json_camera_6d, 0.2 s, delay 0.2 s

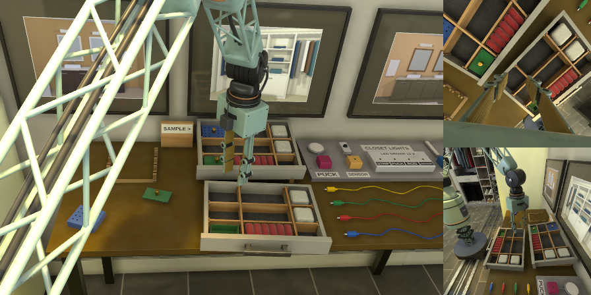R 41 69 1190, -6 81 59, 61 50 -62, 56. Camera 1633, 7 -81 -58
{"arm": {"position": [0.041, 0.069, 1.190], "rotation": [0.788, -0.320, 0.525, 0.612, 0.497, -0.615], "gripper": 0.056}}

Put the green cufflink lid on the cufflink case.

{"arm": {"position": [-0.058, 0.063, 1.186], "rotation": [0.562, -0.448, 0.696, 0.824, 0.376, -0.423], "gripper": 0.056}}
